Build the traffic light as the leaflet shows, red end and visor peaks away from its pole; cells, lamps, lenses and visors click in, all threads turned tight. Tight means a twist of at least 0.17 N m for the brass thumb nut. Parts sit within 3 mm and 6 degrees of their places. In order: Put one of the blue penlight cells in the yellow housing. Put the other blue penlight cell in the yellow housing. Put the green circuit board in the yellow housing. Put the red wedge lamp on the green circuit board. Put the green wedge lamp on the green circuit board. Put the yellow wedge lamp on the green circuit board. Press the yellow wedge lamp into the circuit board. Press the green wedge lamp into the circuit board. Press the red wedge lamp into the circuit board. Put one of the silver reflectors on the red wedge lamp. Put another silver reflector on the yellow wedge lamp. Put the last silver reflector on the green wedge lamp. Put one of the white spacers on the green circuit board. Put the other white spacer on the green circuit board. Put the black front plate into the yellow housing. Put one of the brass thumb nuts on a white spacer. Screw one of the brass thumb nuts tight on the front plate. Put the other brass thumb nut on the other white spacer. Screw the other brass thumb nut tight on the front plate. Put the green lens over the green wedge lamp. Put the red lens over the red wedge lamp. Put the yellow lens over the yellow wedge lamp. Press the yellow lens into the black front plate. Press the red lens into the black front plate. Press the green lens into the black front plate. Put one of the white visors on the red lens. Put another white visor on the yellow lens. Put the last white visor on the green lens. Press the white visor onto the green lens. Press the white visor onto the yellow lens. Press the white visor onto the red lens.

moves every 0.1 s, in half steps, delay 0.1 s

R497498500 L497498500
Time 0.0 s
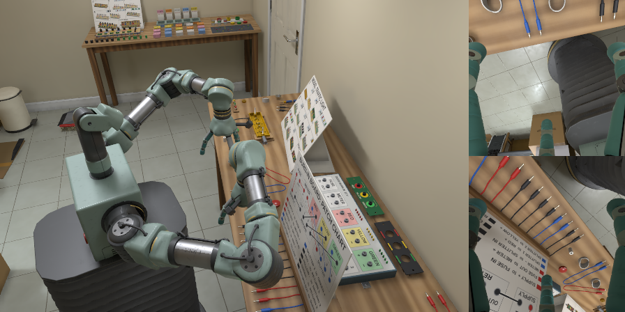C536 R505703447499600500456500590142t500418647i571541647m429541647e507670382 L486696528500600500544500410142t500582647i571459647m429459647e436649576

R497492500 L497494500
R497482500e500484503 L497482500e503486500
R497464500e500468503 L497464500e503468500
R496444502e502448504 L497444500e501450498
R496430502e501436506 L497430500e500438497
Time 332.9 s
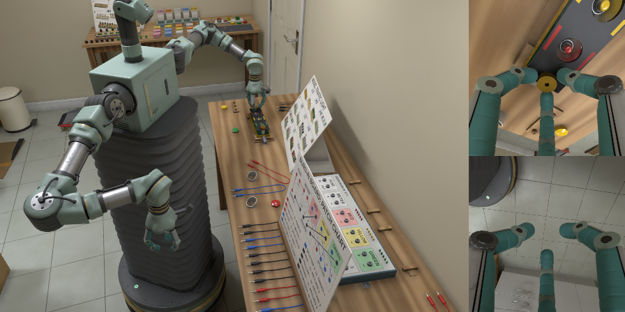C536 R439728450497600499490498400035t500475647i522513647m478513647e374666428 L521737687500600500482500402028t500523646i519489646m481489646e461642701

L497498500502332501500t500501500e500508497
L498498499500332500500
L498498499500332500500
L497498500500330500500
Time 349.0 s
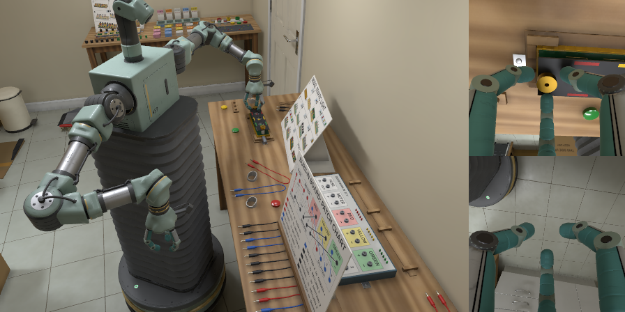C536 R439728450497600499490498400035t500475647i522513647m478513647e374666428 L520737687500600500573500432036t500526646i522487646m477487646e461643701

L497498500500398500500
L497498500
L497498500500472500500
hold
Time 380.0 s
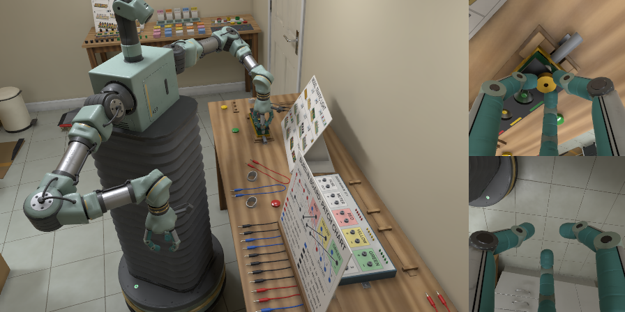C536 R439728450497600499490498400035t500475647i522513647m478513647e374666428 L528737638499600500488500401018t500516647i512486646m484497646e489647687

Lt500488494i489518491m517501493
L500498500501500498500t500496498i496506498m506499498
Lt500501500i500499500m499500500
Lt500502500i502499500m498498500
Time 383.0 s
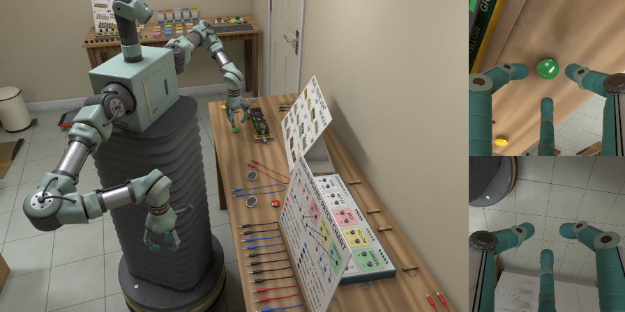C536 R439728450497600499490498400035t500475647i522513647m478513647e374666428 L495741655501600500471500404050t500533647i529483647m471484646e459643702

hold
hold
L497510500
L497524500
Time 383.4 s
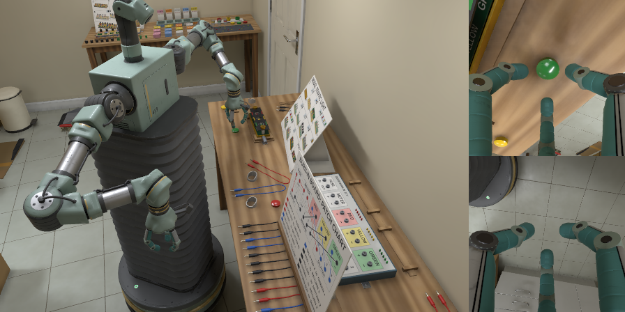C536 R439728450497600499490498400035t500475647i522513647m478513647e374666428 L495741656500600500471500404050t500533647i529483647m471484646e459643702

L496538502
L496544502
L494544501
L496540499
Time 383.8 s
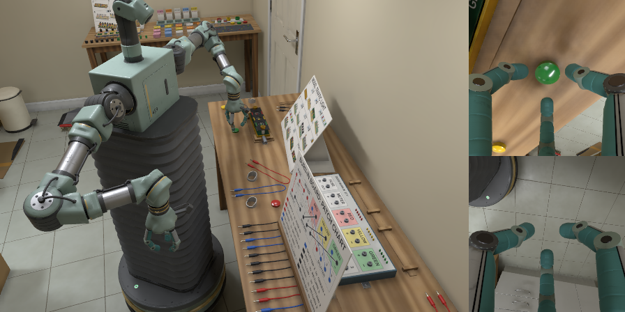C536 R439728450497600499490498400035t500475647i522513647m478513647e374666428 L494746656500600500471500404050t500533647i529483647m471484646e462643701

L496528499
hold
hold
hold
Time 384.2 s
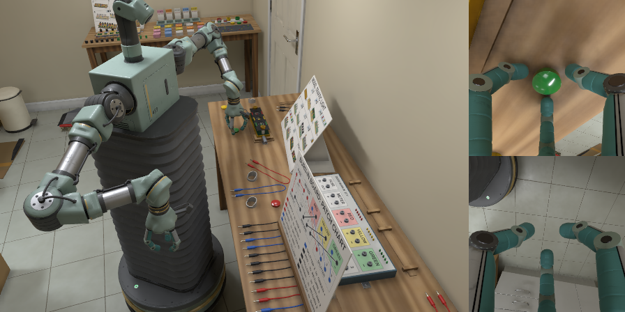C536 R439728450497600499490498400035t500475647i522513647m478513647e374666428 L494751656500600500471500404050t500533647i529483647m471484646e466645700

hold
Lt500495500i496502500m504502500
hold
Lt500495500i496502500
Lt500495500i496502500m503502500
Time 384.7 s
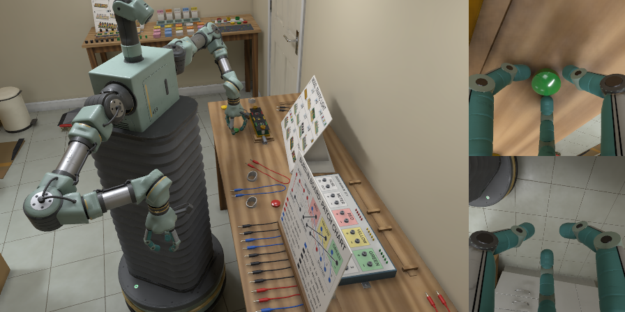C536 R439728450497600499490498400035t500475647i522513647m478513647e374666428 L494751656500600500471500404043t500529647i526485646m474485646e466645700

Lt500495500i496502500m503502500
Lt500495500i496502500m503502500
Lt500495500i496503500m504502500
Lt500495500i496503500
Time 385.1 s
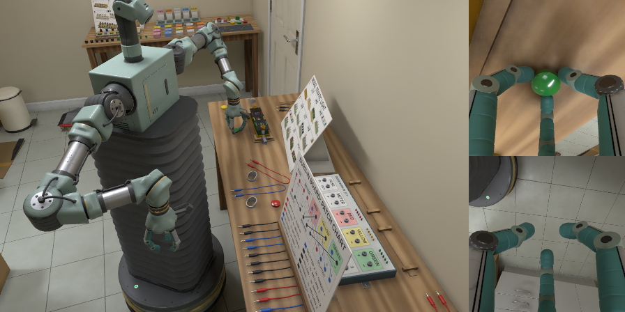C536 R439728450497600499490498400035t500475647i522513647m478513647e374666428 L494751656500600500471500404033t500523647i522487647m478487646e466645700

Lt500498499i499501499m501500500
Lt500495498i494504497m505503498
Lt500493497i491506496m508505497
Li491505496
hold
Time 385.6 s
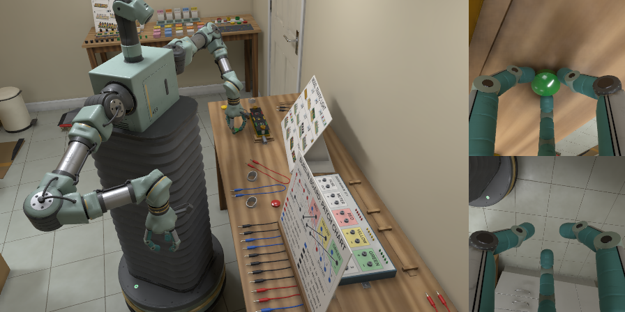C536 R439728450497600499490498400035t500475647i522513647m478513647e374666428 L494751656500600500471500404031t500522647i521488646m479488646e466645700

Lm507504497
L499488502i492505497
L499470502e488490506
L507444498
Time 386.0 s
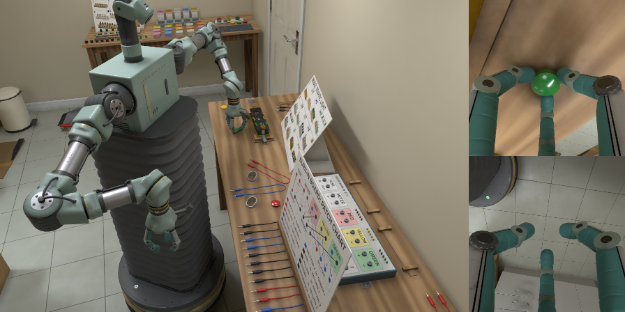C536 R439728450497600499490498400035t500475647i522513647m478513647e374666428 L494751656500600500471500404031t500522647i521488646m479488646e466645700

L519418495
L543408490500504500500
L572410485500506500500
L596420480499510502500
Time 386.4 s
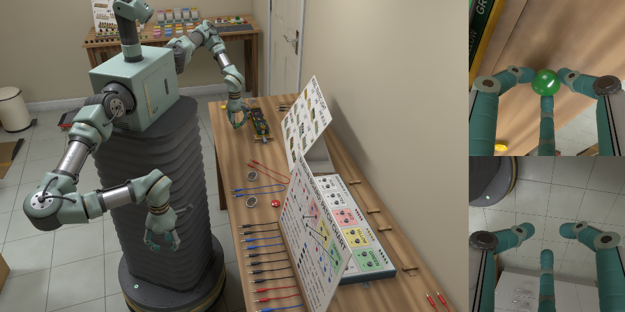C536 R439728450497600499490498400035t500475647i522513647m478513647e374666428 L496742655501600500471500404031t500522647i521488646m479488646e462642701

L613430478499510502500
L618438475500510500500
L618444475500510500500
L598462477500510500500
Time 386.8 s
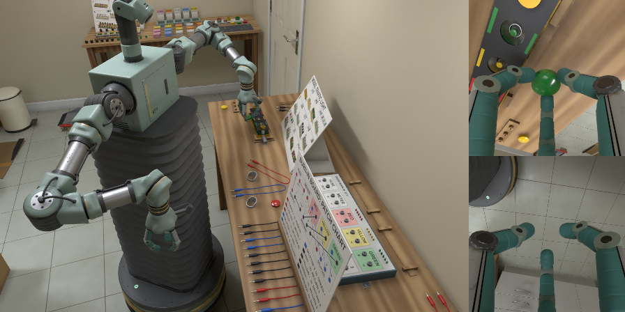C536 R439728450497600499490498400035t500475647i522513647m478513647e374666428 L512731652500600500466500406031t500522647i521488646m479488646e468642699

L572490485
L542510492
L518516496
hold
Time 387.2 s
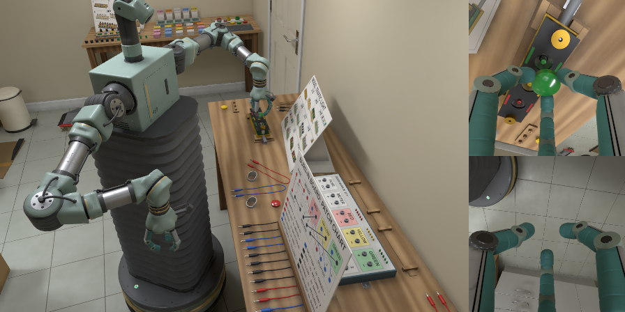C536 R439728450497600499490498400035t500475647i522513647m478513647e374666428 L525727649500600500462500407031t500522647i521488646m479488646e477644695

hold
hold
hold
L497514500
L497530500
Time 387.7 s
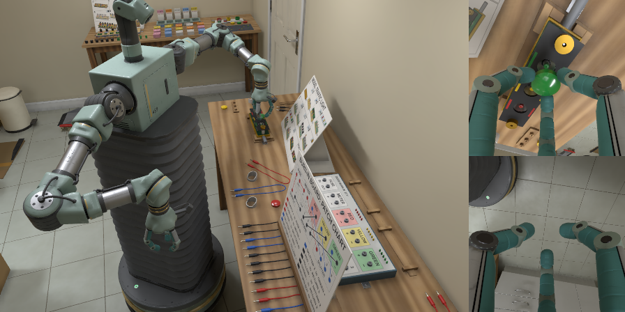C536 R439728450497600499490498400035t500475647i522513647m478513647e374666428 L526729649500600500462500407031t500522647i521488646m479488646e478644694

L497540500
L497540500
L498534499
L498530499
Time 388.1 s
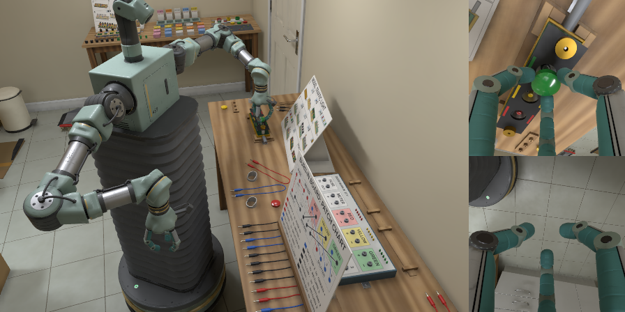C536 R439728450497600499490498400035t500475647i522513647m478513647e374666428 L526734649500600500462500407031t500522647i521488646m479488646e480645693

hold
hold
hold
hold
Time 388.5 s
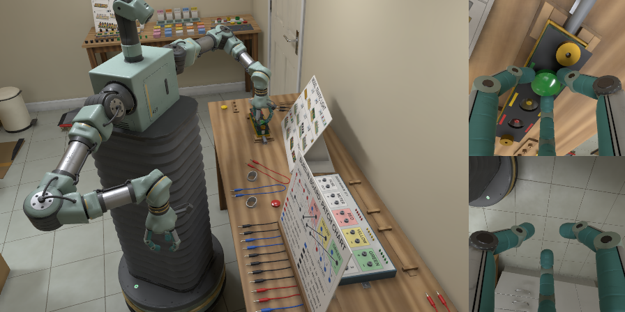C536 R439728450497600499490498400035t500475647i522513647m478513647e374666428 L526737649500600500462500407031t500522647i521487646m479488646e481646693

L499502502502500501500
hold
hold
hold
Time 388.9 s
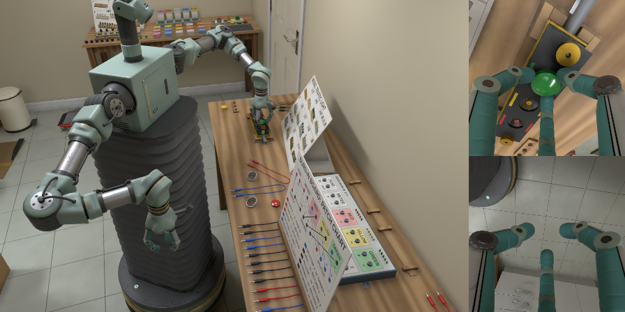C536 R439728450497600499490499400035t500475647i522513647m478513647e374666428 L526737649500600500462500407031t500522647i521487646m479488646e481646692

L498490503
L498478503
L498466503
L497462500
L497468500
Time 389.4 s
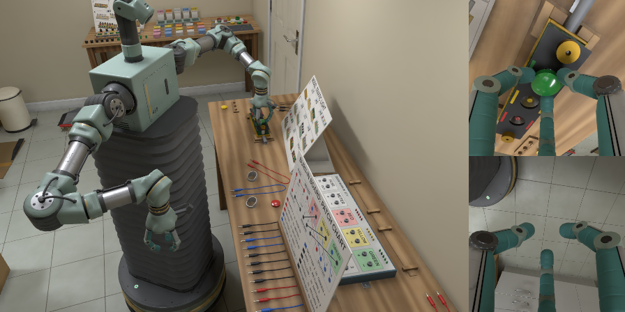C536 R439728450497600499490498400035t500475647i522513647m478513647e374666428 L526736649499600500462500407031t500522647i521487646m479488646e481646693

hold
hold
hold
hold
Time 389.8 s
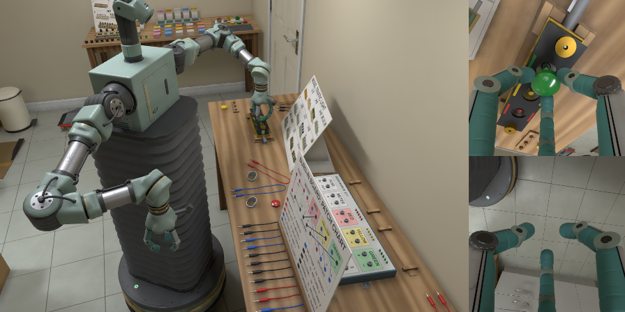C536 R439728450497600499490498400035t500475647i522513647m478513647e374666428 L526732649499600500462500407031t500522647i521487646m479488646e480645694

L498508499
L498516499i493505497m508504496
L497524498
L498524499
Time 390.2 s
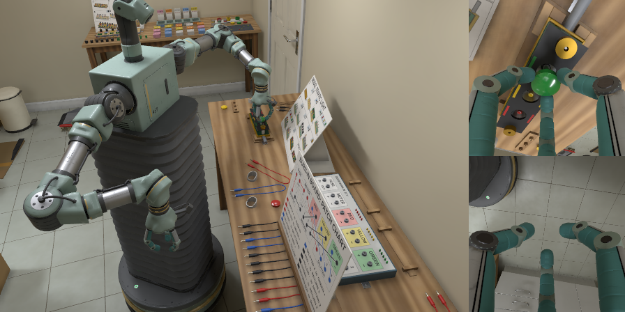C536 R439728450497600499490498400035t500475647i522513647m478513647e374666428 L526733649499600500462500407031t500522647i521488646m479488646e480645693

L498522499
L498518499
L497512500
hold
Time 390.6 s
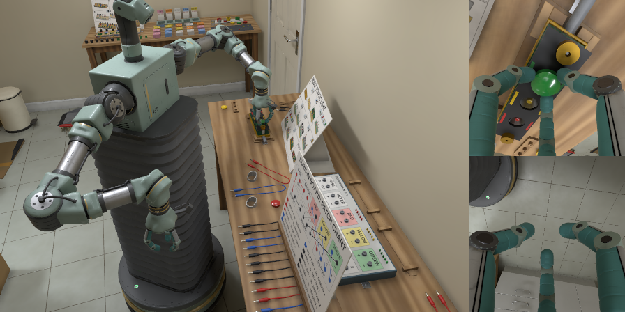C536 R439728450497600499490498400035t500475647i522513647m478513647e374666428 L526737649499600500462500407031t500522647i521488646m479488645e481646692

hold
hold
hold
Lt500497499i496502499m504502499
Lt500501500i499500500m501500500
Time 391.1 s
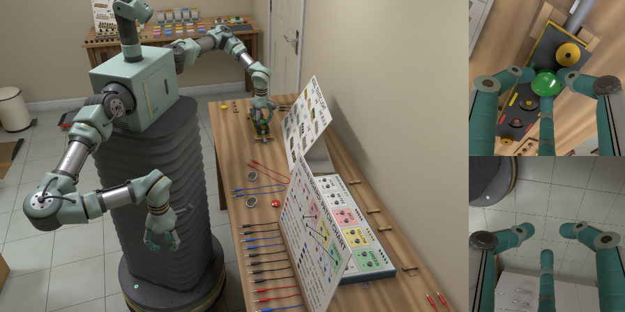C536 R439728450497600499490498400035t500475647i522513647m478513647e374666428 L526737649499600500462500407031t500522647i521488646m479488645e481646692

Lt500502500i501499500m499499500
Lt500503500i503499500m498499500
Lt500504500i504498500m497498500
Lt500511500i508496500m493496500
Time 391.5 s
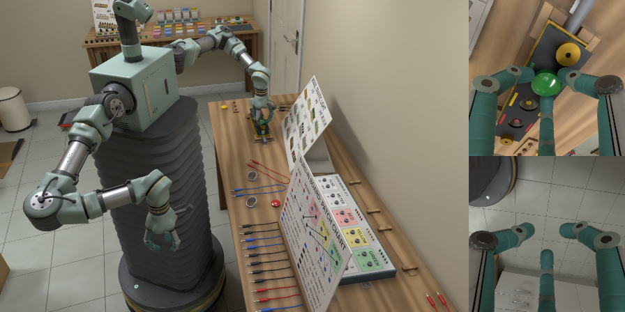C536 R439728450497600499490498400035t500475647i522513647m478513647e374666428 L526737649499600500462500407034t500524646i522487646m477487646e481646692

Lt500512500i509495500
Lt500511501i509495501
Lt500507501i505497501
Li501499501
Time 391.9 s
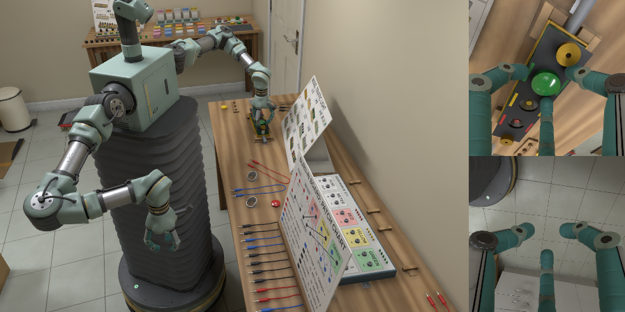C536 R439728450497600499490498400035t500475647i522513647m478513647e374666428 L526738649499600500462500407052t500534646i530483646m472483646e482646692

Lt500497500i495503499m504503500
Lt500492498i490506497m508505498
Lm508505498
Lt500501501i502499501m497498501
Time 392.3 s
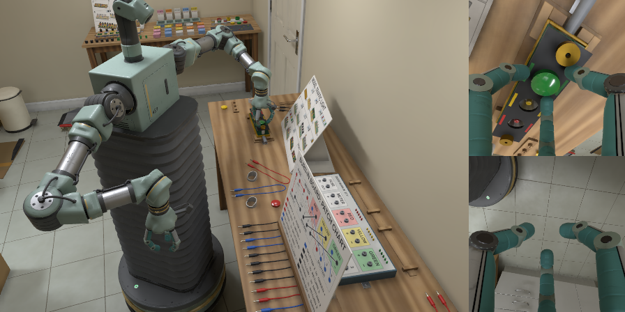C536 R439728450497600499490498400035t500475647i522513647m478513647e374666428 L526738649499600500462500407043t500531645i526485645m476486645e482646692

L497486500
L498466499t500505502m494496502
L500456477500494500500i503498501m497498501
L501458440500488500500
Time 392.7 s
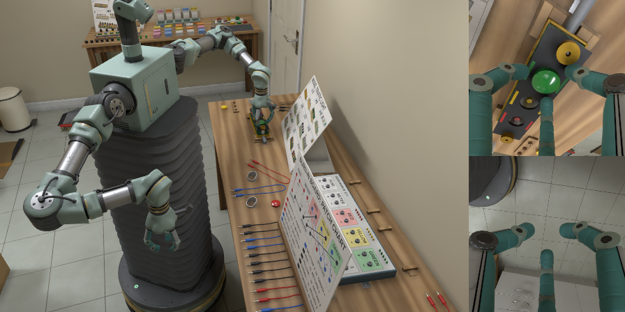C536 R439728450497600499490498400035t500475647i522513647m478513647e374666428 L526736649499600500462500407050t500533647i529484646m472483647e481646693

L501472400500480500500e561506461
L504488370501476498500
L505500355501472498500
L505506350500470500500
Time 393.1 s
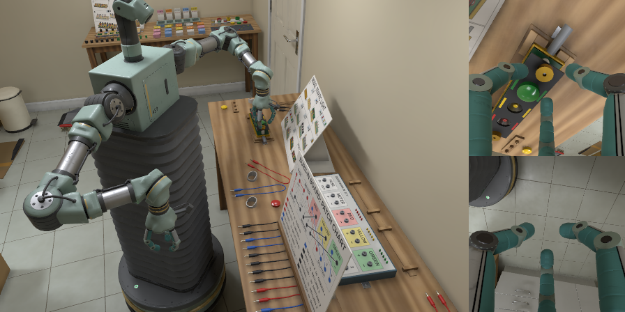C536 R439728450497600499490498400035t500475647i522513647m478513647e374666428 L527732635500600501471500404051t500534647i529483647m471483647e487646689

L503510348500470500500
L502510347500470500500
L503510346498470499500
L503510346498470499500e586530379
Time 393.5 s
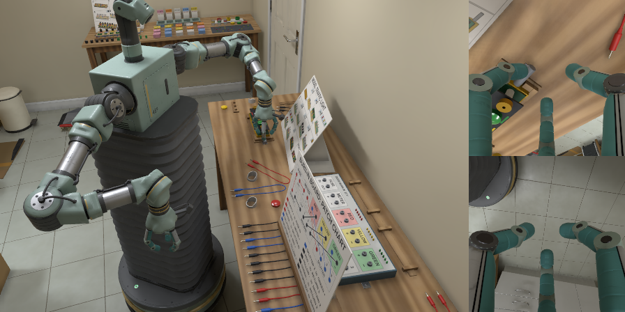C536 R439728450497600499490498400035t500475647i522513647m478513647e374666428 L528733612499600501487501401051t500534647i529483647m471483647e502651675

L504510347498470499500
L504510347498470499500
L504508347500470500500
L504510347498470499500
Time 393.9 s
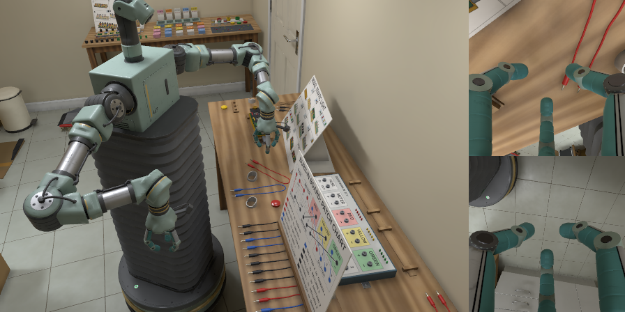C536 R439728450497600499490498400035t500475647i522513647m478513647e374666428 L529735589500600501502501400051t500534647i529483647m471483647e514655657

L503510348500470500500
L503510348498470499500
L503510348498470499500
L503510348498472499500
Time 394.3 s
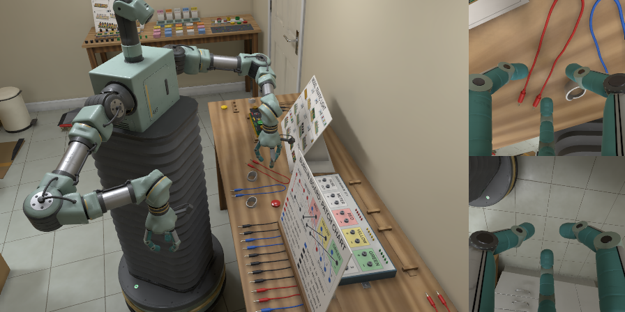C536 R439728450497600499490499400035t500475647i522513647m478513647e374666428 L530737565500600501518501402051t500534647i529483647m471483647e522660636

L503510348498472499500
L505510350500472500500
L504510351498470499500
L504508354498470499500
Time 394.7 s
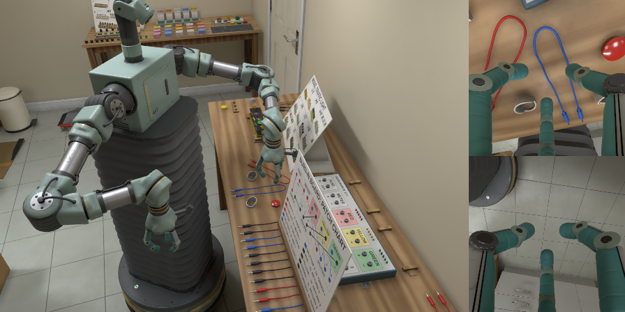C536 R439728450497600499490499400035t500475647i522513647m478513647e374665428 L531739542500600501533501405051t500534647i529483647m471483647e523664613

L503508368498474499500
L502506393498478499500
L500502424
L500500457498490499500
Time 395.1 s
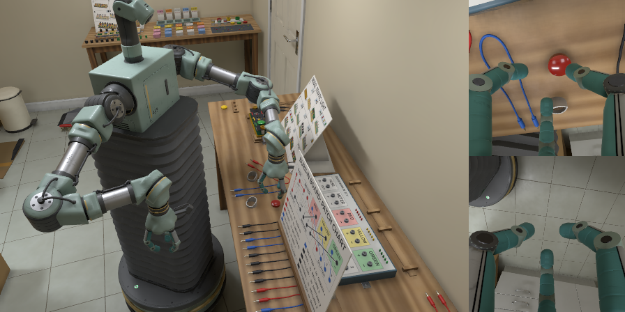C536 R439728450497600499490499400035t500475647i522513647m478513647e374665428 L532741522499600501545501411051t500534647i529483647m471483647e520667592

hold
hold
hold
hold
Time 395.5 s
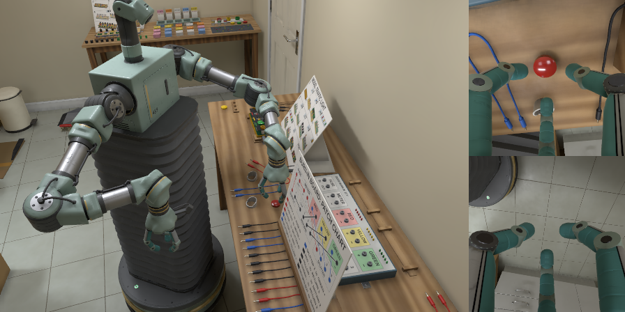C536 R439728450497600499490499400035t500475647i522513647m478513647e374666428 L532741518500600500548500412051t500534647i529483647m471483647e518667586

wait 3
L499496504
L501496506
hold
hold
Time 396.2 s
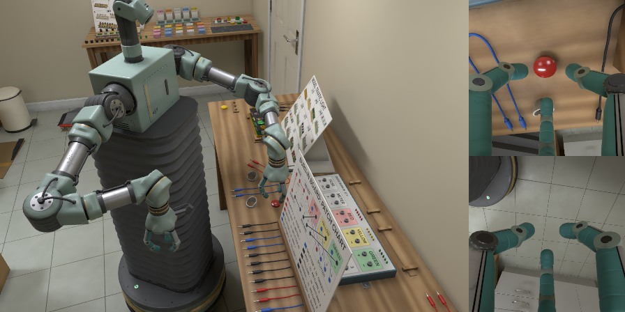C536 R439728450497600499490499400035t500475647i522513647m478513647e374666428 L532741518500600500548500412051t500534647i529483647m471483647e518667586

hold
L499510504
L501524506500502500500
L501538506
L501546506
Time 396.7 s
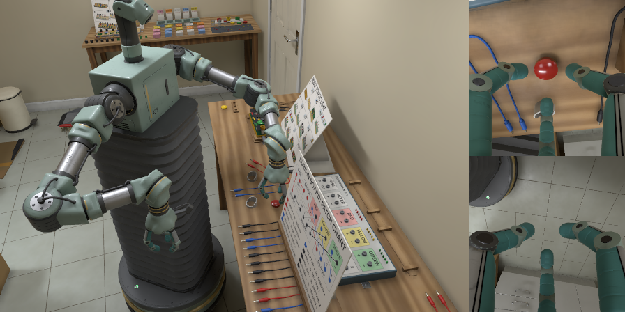C536 R439728450497600499490499400035t500475647i522513647m478513647e374665428 L532743519500600500548500412051t500534647i529483647m471483647e518668586

L501546506
L499540504
L498526503
hold
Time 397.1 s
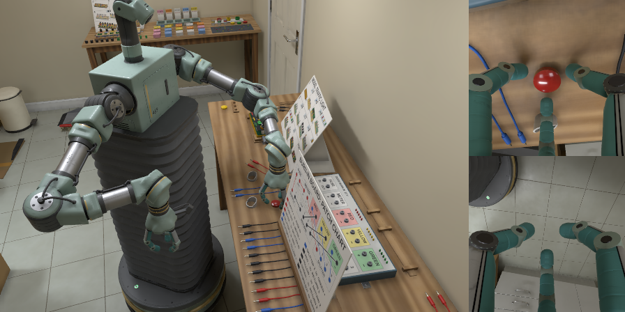C536 R439728450497600499490499400035t500475647i522513647m478513647e374665428 L533750519500600500547500412051t500534647i529483647m471483647e516672585

hold
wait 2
Lt500494500i496503500m505503500
hold
Lt500494500i495503500
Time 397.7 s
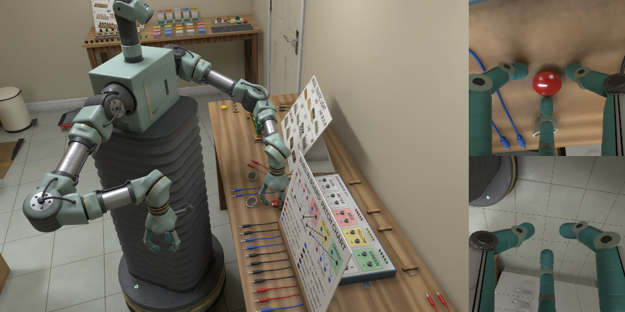C536 R439728450497600499490499400035t500475647i522513647m478513647e374665428 L532751519500600500547500412050t500533647i529483647m472483647e516673585

L500498503t500494500i495502500m505503500
Lt500494500i495502500m505503500
Lt500494500i495502500m505503500
Lt500494500i496503500m505503500
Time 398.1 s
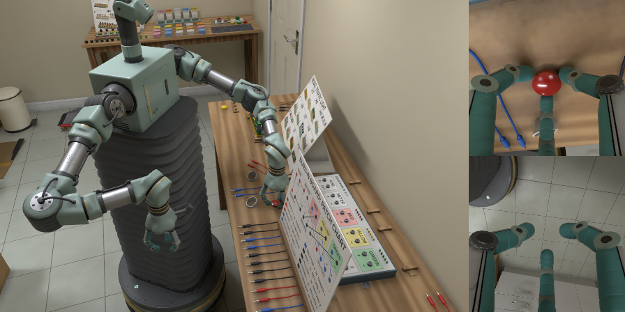C536 R439728450497600499490499400035t500475647i522513647m478513647e374666428 L533751519500600500547500412035t500524647i523487647m477487647e516673585

Lt500498499i498502499m503502499
Lt500495497i494504497m507505496
Lt500493496i491506495m510506495
Li491505496
Li492504497m508505497
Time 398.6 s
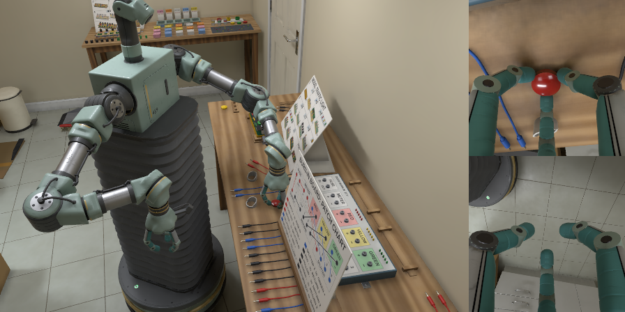C536 R439728450497600499490499400035t500475647i522513647m478513647e374666428 L533751519500600500547500412031t500522647i521488646m479488647e516673585

L498486503
L498464503
L498448526500504500500
L496444565500510500500
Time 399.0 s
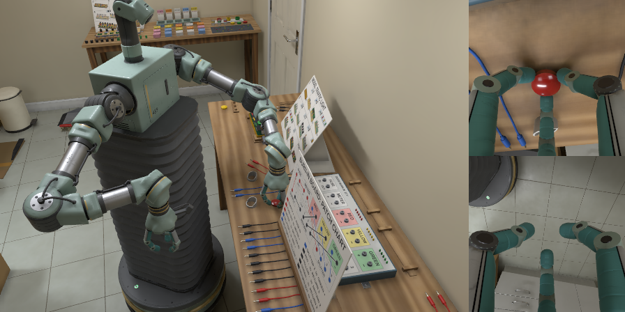C536 R439728450497600499490499400035t500475647i522513647m478513647e374666428 L533750519500600500547500412031t500522646i521488646m479488647e516672585

L493454608500516500500e536478611
L491466637500522500500
L488476653500524500500
L488480657500524500500
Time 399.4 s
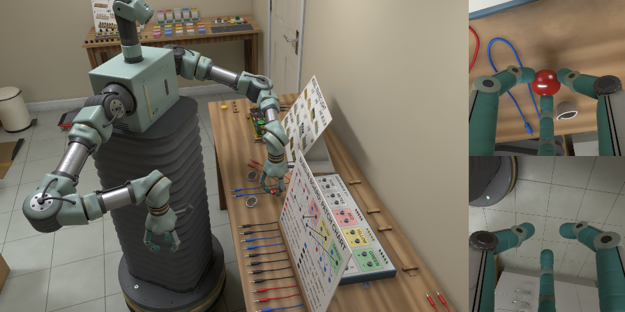C536 R439728450497600499490499400035t500475647i522513647m478513647e374666428 L532743531500600500541500409031t500522646i521488646m479488647e521668599

L488482657500524500500
L488482657502524501500
L488482657502526501500
L486482659502526501500
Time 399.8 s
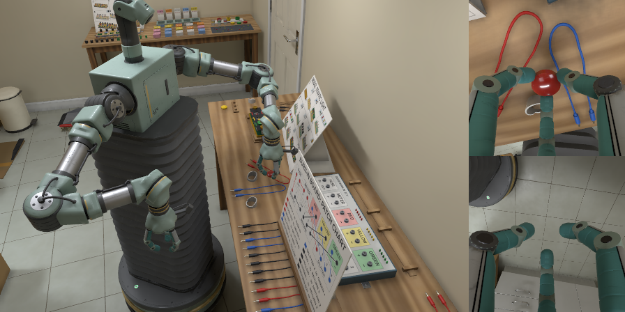C536 R439728450497600499490499400035t500475647i522513647m478513647e374666428 L531740554501600500529500404031t500522646i521488646m479488647e523665622

L488482660500526500500
L488482660500526500500
L489482658500524500500
L488482657500524500500
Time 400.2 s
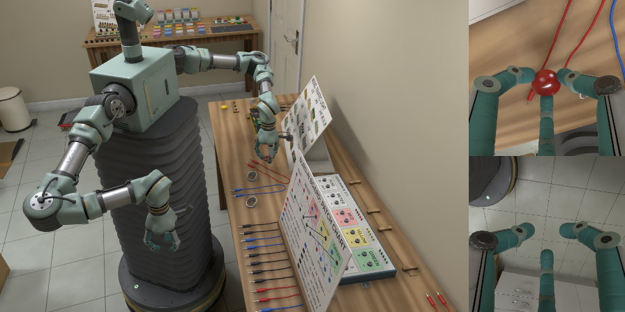C536 R439728450497600499490499400035t500475647i522513647m478513647e374665428 L529738578501600500516500401031t500522646i521488646m479488647e519660645

L488482657502524501500
L488484657502526501500
L488484657502526501500
L488484657500526500500
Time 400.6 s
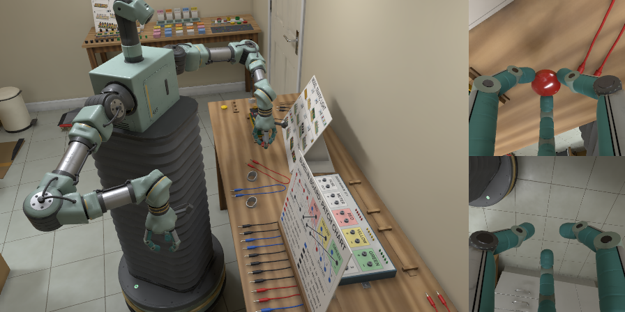C536 R439728450497600499490499400035t500475647i522513647m478513647e374666428 L527736602501600500503500400031t500522646i521488646m479488647e509654666

L488482657500524500500
L488482657500524500500
L489482655500524500500t500494498m509505496
L488482657502526501500
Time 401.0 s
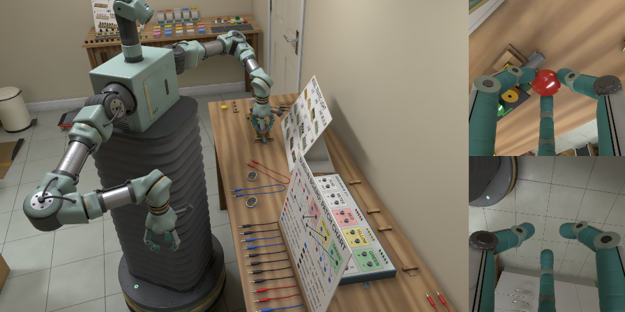C536 R439728450497600499490499400035t500475647i522513647m478513647e374666428 L526733625500600500490500401031t500522646i521488646m479488647e494649683

L489482658502526501500
L488482657500526500500
L489482655500524500500
L488482653500524500500
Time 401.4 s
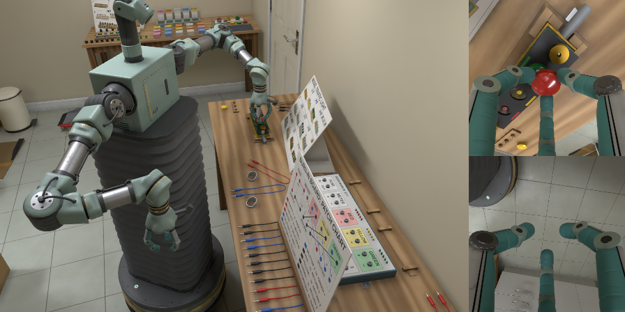C536 R439728450497600499490498400035t500475647i522513647m478513647e374666428 L525731649500600500477500403031t500522647i521488646m479488646e478645694

L489484638501522498500
L489486615501520498500
L492490582
hold
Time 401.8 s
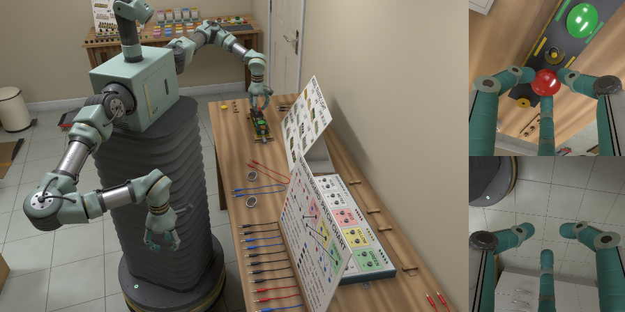C536 R439728450497600499490498400035t500475647i522513647m478513647e374666428 L523729671500600500466500406031t500522647i521488646m479488646e466641700

L499496522502504501500
hold
hold
L497496500
